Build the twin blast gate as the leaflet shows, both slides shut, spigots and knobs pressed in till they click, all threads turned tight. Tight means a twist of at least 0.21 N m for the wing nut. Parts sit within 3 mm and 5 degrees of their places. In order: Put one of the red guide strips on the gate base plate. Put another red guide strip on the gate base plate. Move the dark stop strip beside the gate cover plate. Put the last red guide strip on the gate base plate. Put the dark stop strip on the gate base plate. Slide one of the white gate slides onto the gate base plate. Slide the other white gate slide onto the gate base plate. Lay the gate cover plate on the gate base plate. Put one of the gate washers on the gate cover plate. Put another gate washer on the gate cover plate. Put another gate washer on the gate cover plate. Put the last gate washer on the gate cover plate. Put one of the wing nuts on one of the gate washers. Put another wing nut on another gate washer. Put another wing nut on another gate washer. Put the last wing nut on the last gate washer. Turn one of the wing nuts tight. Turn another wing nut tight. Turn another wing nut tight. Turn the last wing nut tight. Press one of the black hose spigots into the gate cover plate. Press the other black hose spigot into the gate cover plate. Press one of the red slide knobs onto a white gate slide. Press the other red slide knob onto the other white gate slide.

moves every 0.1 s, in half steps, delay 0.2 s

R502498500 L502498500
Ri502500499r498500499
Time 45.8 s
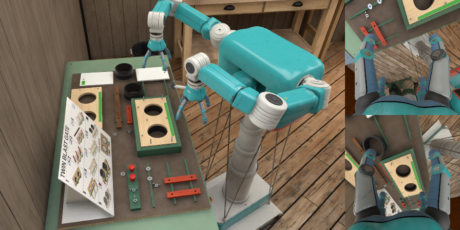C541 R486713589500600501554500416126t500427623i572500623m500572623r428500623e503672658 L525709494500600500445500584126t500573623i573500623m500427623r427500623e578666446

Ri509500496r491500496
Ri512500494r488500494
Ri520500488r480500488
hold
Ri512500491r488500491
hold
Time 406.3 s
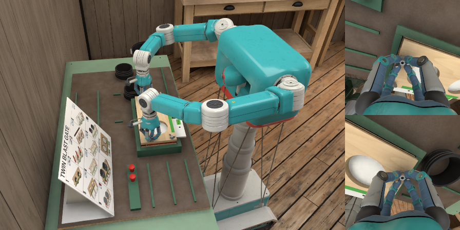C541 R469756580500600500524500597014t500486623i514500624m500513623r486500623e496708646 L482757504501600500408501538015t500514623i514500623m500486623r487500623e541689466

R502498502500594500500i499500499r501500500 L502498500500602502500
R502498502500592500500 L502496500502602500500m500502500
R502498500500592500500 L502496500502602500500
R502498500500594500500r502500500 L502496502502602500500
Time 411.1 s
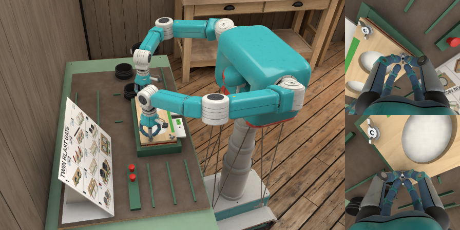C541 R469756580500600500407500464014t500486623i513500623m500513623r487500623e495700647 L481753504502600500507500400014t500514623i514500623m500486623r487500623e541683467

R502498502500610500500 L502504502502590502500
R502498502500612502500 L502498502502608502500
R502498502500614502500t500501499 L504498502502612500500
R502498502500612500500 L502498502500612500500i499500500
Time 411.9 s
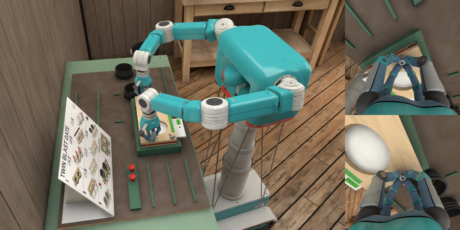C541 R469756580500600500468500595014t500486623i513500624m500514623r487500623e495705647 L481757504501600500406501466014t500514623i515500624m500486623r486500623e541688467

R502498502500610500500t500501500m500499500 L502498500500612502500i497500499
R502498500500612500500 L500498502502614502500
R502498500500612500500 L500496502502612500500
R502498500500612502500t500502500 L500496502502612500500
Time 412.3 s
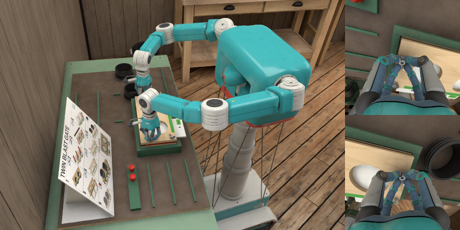C541 R469757580500600500548500588014t500486623i513500624m500513623r487500623e496707647 L482757504501600500411501546014t500514623i514500624m500486623r486500623e541689467

R502498500500612502500 L502498502502612502500i498500499
R502498500500614500500 L502498502502612502500
R502498502500614500500 L502496502500612500500
R502498502500612500500 L502496504500612500500r500500501
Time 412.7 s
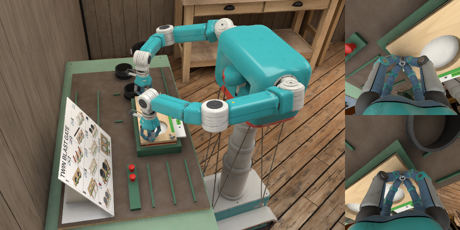C541 R469757580500600500597500524013t500487624i513500624m500513623r487500623e496710646 L481757504501600500474500597014t500514623i513500623m500486623r487500623e541690466

R504498500500610502500t500501499 L502498502502612500500
R504498500500610502500 L502498502502612500500
R502498502500612500500 L502496502502612502500
R502498502500612500500e500500500 L502496502500612502500i500500499
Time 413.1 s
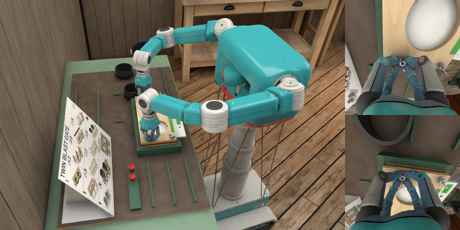C541 R469757580500600500584500445014t500486624i513500624m500513623r487500623e497713646 L481757504502600500553499585014t500514623i513500623m500486623r486500624e541691466

R502494500500602500500 L502498500500612500500r501500499
R502476500500552500500 L502498500500612500500r502500499
R502464502500490500500 L502494500502602500500i500500501
R502468500500436500500 L502476500502550500500i500500501r502500499
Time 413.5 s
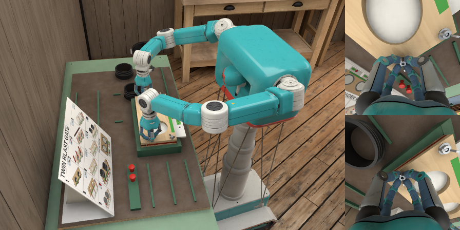C541 R469756580500600500524500403014t500486623i513500624m500513623r487500623e497714645 L481757504502600500598498518014t500514623i513500622m500486623r485500624e541691466

R502486500500406500500 L500462500500490500500
R502496502500394500500t500499500 L500470502498438500500r503500498
R502498502500390500500 L502488502498406500500r501500499
R502496500500390500500 L502496500498392500500
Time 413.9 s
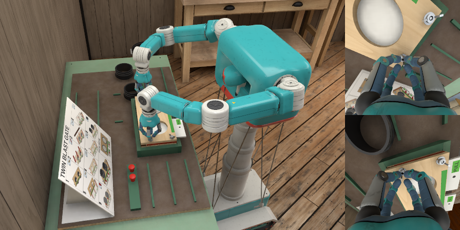C541 R469752580500600500567500426012t500487623i513500624m500513623r487500623e496710645 L481753504501600500600499496014t500514623i513500623m500486623r487500623e541690466

R502498500500390500500 L502496498500390500500r499500501
R502498500500392500500 L502498500500392500500
R502496500500390500500 L502498500498392500500
R502496500500390500500 L502496502498390500500
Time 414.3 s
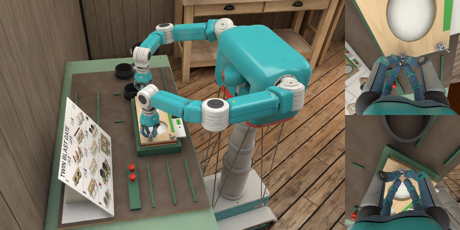C541 R469752580500600500600500498013t500486623i513500624m500513623r487500623e496707646 L481752504501600500573499568014t500514623i513500623m500486623r487500623e541688466

R502498502500390498500 L502496502500390500500
R502496500500390498500 L502498500500390500500
R500496500500392500500 L502498498498392500500
R500498502500392500500 L502496500498390500500
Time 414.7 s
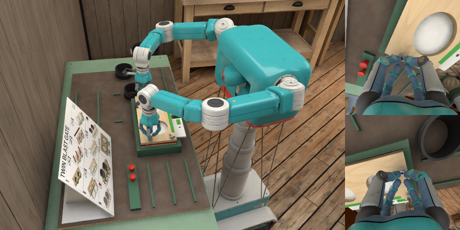C541 R469752580500600500570500572013t500486623i513500624m500513623r487500623e495704647 L481752504501600500501500600014t500514623i513500623m500486623r486500623e541688466

R502498502500390500500 L502496502500390500500
R502496500500390500500 L502498500500390500500
R502496498500390500500 L502498500498390498500
R502498500500390498500 L502498500498390498500
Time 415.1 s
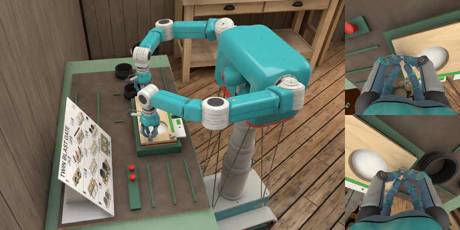C541 R469752580500600500496500600013t500486623i513500624m500513623r487500623e495702647 L481752504501600500428501569014t500514623i513500623m500486623r486500623e541687466

R502498502500388498500 L502496502498390500500e498488504
R502496502500390500500 L502496500498390502500
R502496500500390500500 L502496500500388500500
R502496500500392500500 L502496500500392500500
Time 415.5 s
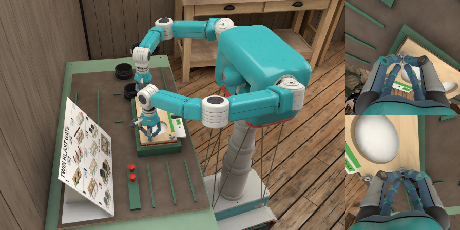C541 R469752580500600500425500566013t500486623i513500624m500513623r487500623e495701647 L481752504501600500400501496014t500514623i513500623m500486623r486500623e541686467

R502498500500390498500 L502498500498390500500
R502498502500390498500 L502498502498390500500
R502496502500398500500 L502496502500390500500
R502496500500434500500 L502496500500390500500
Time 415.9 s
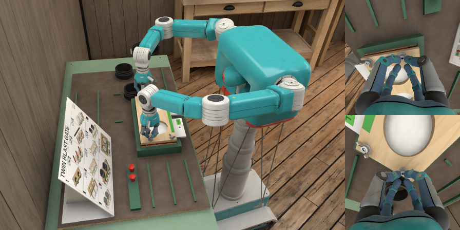C541 R469752580500600500400500492013t500486623i513500624m500513623r487500623e495699647 L481752504501600500434501425014t500514623i513500623m500486623r486500623e541684467

L502496500500398498500
R502498500500496500500 L502498500500434498500
hold
hold
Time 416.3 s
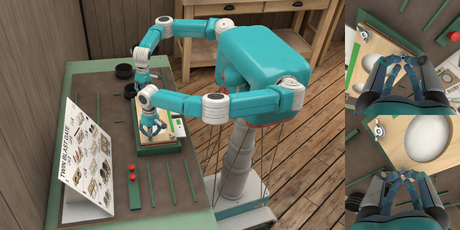C541 R469752580500600500411500454013t500486623i513500624m500513623r487500623e495698647 L481752504502600500503500400014t500514623i513500623m500486623r486500623e541683467

hold
R502516500500506500500 L502516502500506500500
R502532500500518500500 L502532502500518502500
R502526500500554500500 L502526500500554502500
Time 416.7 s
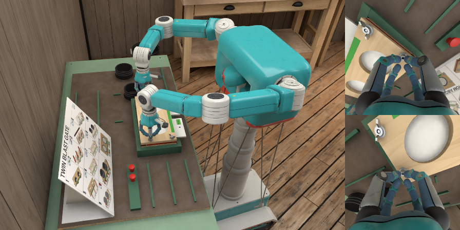C541 R469752580500600500411500454013t500486623i513500624m500513623r487500623e495698647 L481752504502600500507500400014t500514623i513500623m500486623r486500623e541683467

R502508500500590502500 L502508500500590500500
R502498500500608502500m500500499 L502498502500606500500t500499500
R502498502498612500500 L502498502502610502500
R502498502498612500500 L502498502502612502500
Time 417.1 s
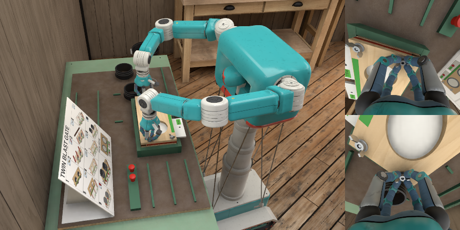C541 R469757580500600500400500500014t500486623i513500624m500513623r486500623e495701647 L482757504502600500461501408015t500514623i513500623m500486623r486500623e541686468

R502498500500612500500i500500499m500500501 L502498502502612500500
R502498500500612500500 L502498502500612500500t500499500
R502498500500612502500e504516498 L500498502500614500500
R502498500500612502500 L502496504502612500500m500501501
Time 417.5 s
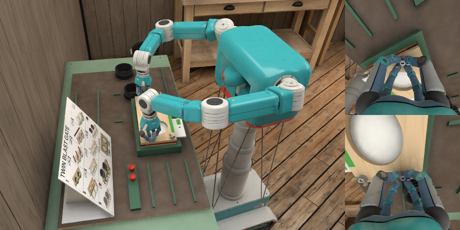C541 R469757580500600500433500574014t500486623i514500623m500513623r486500623e495703647 L482757504502600500406502466015t500514623i513500623m500486623r486500623e541688467

R502498502500612500500m500500499 L502498504502612500500
R502498502500612500500 L502498502502612502500
R502498502500614500500 L502498502502614502500i501500500
R502496500500614502500 L504498502500614502500m500501499
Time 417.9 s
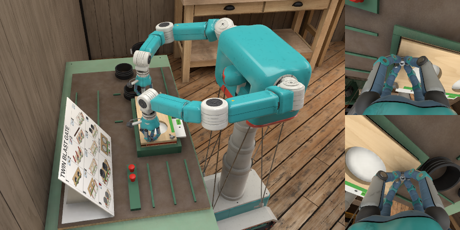C541 R469757580500600500508500600013t500486623i514500623m500513623r486500623e496706647 L481757504502600500411502545014t500513623i513500623m500486624r486500623e541689467

R502498500500612502500 L502498500500612500500i501500500
R502498502500612500500r501500500 L502496500500612500500i499500500
R502498502500612500500i498500499 L502496500502612500500i499500500m500502499
R502498502500612500500 L502496500502612500500
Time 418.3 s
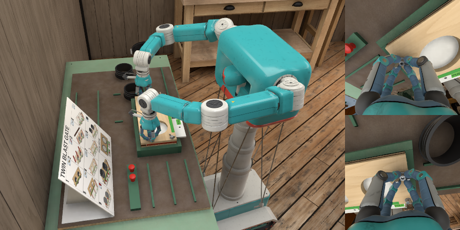C541 R469757580500600499579501561014t500486623i514500623m500513623r486500623e496708646 L481757504502600500474501597014t500513623i514500623m500486624r486500623e541690467

R504496500500612500500i498500500 L502498500502612500500m500503499
R504498500500612500500 L500498502500610502500m500503498
R502498500500612500500 L500496502502612502500
R502496500500612500500r502500500 L502496502502612500500
